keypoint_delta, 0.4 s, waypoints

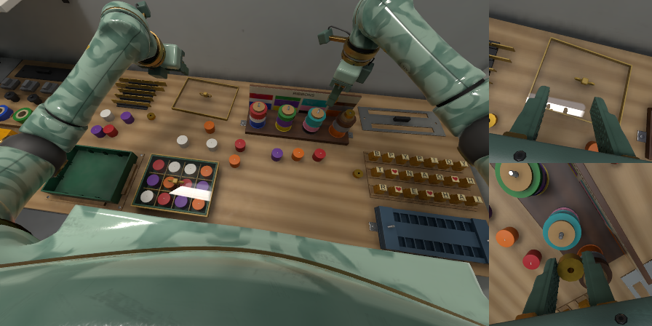R 248 408 400, 0 100 -1, 50 1 87, 27. L -199 387 485, 9 82 57, 99 -1 -14, 47. Base. Camera 568, 0 90 43, 100 0 0

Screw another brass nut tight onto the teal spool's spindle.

R480496503506500507492500492 L499500500501499499502500500 B500500500
